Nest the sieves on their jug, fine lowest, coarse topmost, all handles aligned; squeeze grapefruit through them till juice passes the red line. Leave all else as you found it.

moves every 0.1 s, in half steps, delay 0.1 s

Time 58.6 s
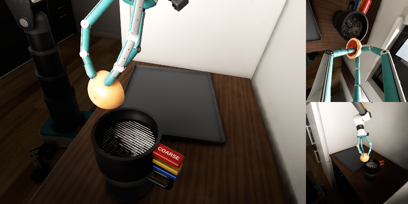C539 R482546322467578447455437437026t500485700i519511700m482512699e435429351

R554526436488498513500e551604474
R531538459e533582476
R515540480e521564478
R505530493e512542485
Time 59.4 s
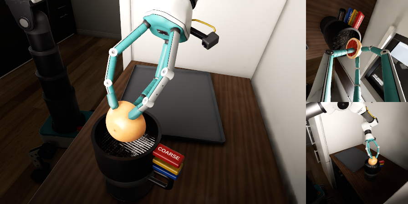C539 R492553311461571441461429441026t500485700i519511700m482512699e446450346

hold
hold
R497502506498500502500t500516494i479488492m518487493e506518497
R499510506494500503500t500518493i477487491m520486492e514528500
R499518508491500505500i477486491m521486492e520536502
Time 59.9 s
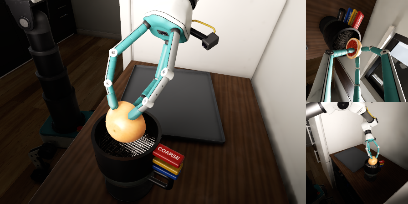C539 R492553311461570441461429441026t500485700i518511700m482512699e446451346

R499522508491502505500i477486491e525538507
R499520506e519530506
R499516506496500502500e516526504
R498508504
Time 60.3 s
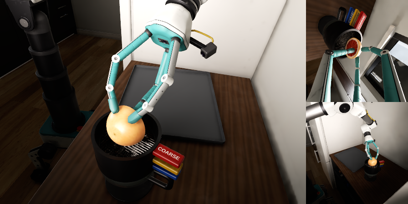C539 R492556311459567438463426444025t500486699i518511700m482512699e449455347

hold
hold
R498498502
hold
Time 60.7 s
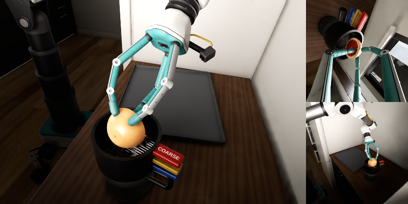C539 R492558312458566437463425445025t500486699i518512700m482512699e450456347

hold
R498502504t500528488i464478482m535478483
R498506504t500542479i448468468m551469469
R500512504t500544477i446467465m553467466
R500514504
R500516504t500541479
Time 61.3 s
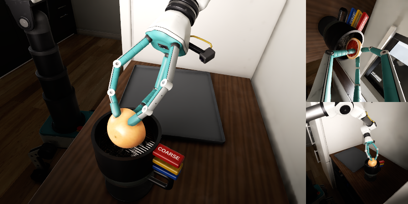C539 R492558312458566437463425445020t500489697i516511699m485512699e450457347

R500518504
R498520504
R498522504
R498526504
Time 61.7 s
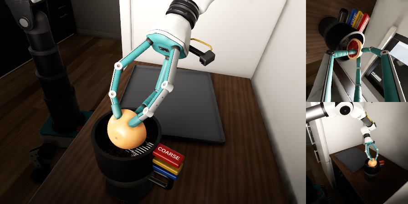C539 R492560312458565437463424446019t500492696i515512699m487515698e452458348

R498528504t500537480
R498530502
R496532502
hold
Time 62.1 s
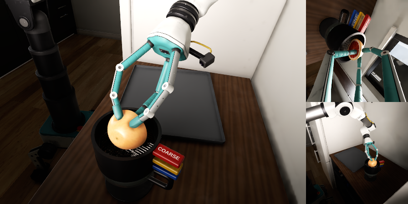C539 R493561312458565436463424447019t500494696i515514699m488518698e453459349

R494528501
Rt500533482
hold
hold
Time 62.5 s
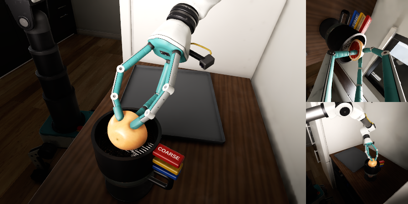C539 R493562313458564436463423447020t500497695i516515699m489520698e453460349

hold
hold
hold
hold
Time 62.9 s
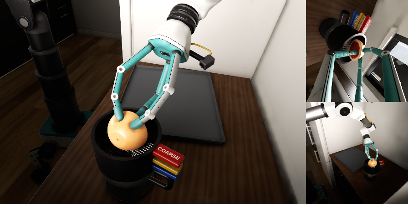C539 R493562313458564435463423447020t500497695i516515699m489521698e453460349

R492528501
R492532501e502510498
R490536503e506510503
R490540503e507506507
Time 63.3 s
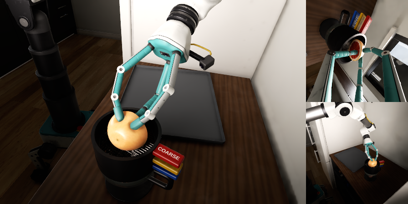C539 R493562313458564435463423448020t500497695i516516699m490522698e454460350

R489542505e507510505
R488544503e504510500
R486546502e500512496
R486546502
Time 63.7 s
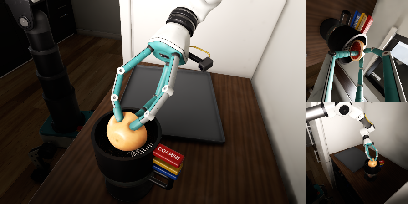C539 R493563313458563435463423448022t500500694i516519699m490525698e456460352

Ri446458466
R488542501t500526485
hold
hold
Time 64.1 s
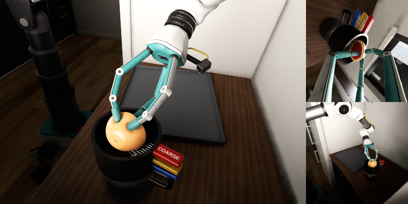C539 R493564313459563434463422449027t500503692i516522698m490527697e456460353

hold
R490540501
hold
hold
